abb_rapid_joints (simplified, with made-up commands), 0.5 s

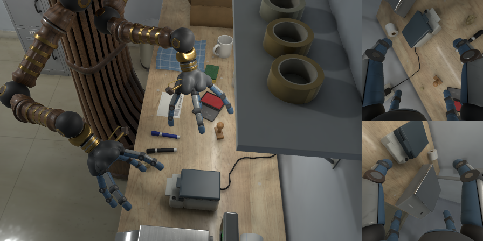R joints 107 53 -76 113 -118 60 -132, 629 -677 205, 81 -1 -58, 34 -80 49, 195, tips 0 -110 179, 109 0 179, 0 109 179, -109 0 179. L joints -84 72 69 86 -56 -80 39, 683 -339 238, 44 -27 -85, -79 -57 -23, 195, tips 0 110 179, 110 0 179, 0 -110 179, -110 0 179. Torso joints 389. Camera 1005 -1068 1210, -30 54 -78, 86 51 2
T_ROB_R: MoveAbsJ [106.6,52.8,-76.3,113.1,-117.9,59.8,-131.8], v10, fine, tool0;
T_ROB_R: g_MoveTo 195.4;
T_ROB_R: Set_thumb [0.0,-109.6,178.9];
T_ROB_R: Set_index [109.4,0.0,179.0];
T_ROB_R: Set_middle [0.0,109.4,179.0];
T_ROB_R: Set_ring [-109.4,0.0,179.0];
T_ROB_L: MoveAbsJ [-84.1,72.4,69.1,85.8,-55.9,-79.9,38.6], v10, fine, tool0;
T_ROB_L: g_MoveTo 195.4;
T_ROB_L: Set_thumb [0.0,109.8,178.8];
T_ROB_L: Set_index [109.8,0.0,178.8];
T_ROB_L: Set_middle [0.0,-109.8,178.8];
T_ROB_L: Set_ring [-109.8,0.0,178.8];
Set_torso [388.5];

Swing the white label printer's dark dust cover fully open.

T_ROB_R: MoveAbsJ [106.7,35.4,-70.6,110.1,-119.9,52.1,-143.7], v150, fine, tool0;
T_ROB_L: MoveAbsJ [-78.2,71.0,65.7,66.5,-55.3,-63.9,46.4], v300, fine, tool0;
T_ROB_L: Set_ring [-109.9,0.0,178.8];
